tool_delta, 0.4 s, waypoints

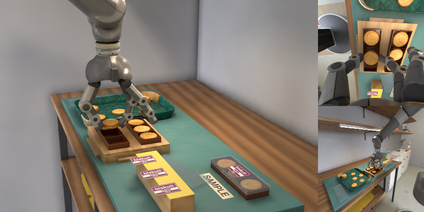R -125 378 981, 0 100 1, 93 0 36, 38, tips 0 -32 176, 30 106 171, 0 30 178, -30 106 170. Base. Camera 467, 0 33 95, 100 0 0

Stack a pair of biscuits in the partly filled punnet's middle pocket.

R501500510500498500485t500504499i500501500m500494498r500500500 B500500500
